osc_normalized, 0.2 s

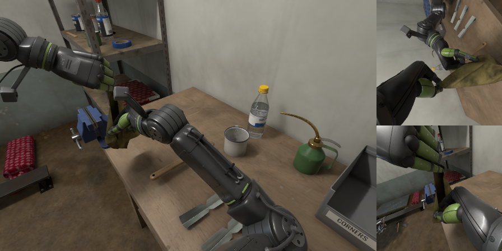R 458 -31 203, -8 81 -58, 98 17 10, 0, tips 15 40 126, 16 54 126, 6 44 71, -10 40 63, -21 40 56. L 511 -34 305, 73 -22 -65, 35 94 7, 0, tips 9 -43 124, 18 -50 125, 6 -45 63, -10 -43 56, -22 -41 51. Camera 59 -308 529, 79 13 -60, 13 -99 -4

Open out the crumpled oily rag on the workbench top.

[-0.008, -0.004, -0.033, 0.000, 0.000, 0.000, 1.00, 0.000, 0.000, 0.000, 0.000, 0.000, 0.000, 0.000, 0.000, 0.000, 0.000, 0.000, 0.000, 0.000, 0.000, 0.000, 0.000, 0.000, 0.000, 0.000, 0.000, 0.000, 1.00, 0.000, 0.000, 0.000, 0.000, 0.000, 0.000, 0.000, 0.000, 0.000, 0.000, 0.000, 0.000, 0.000, 0.000, 0.000]
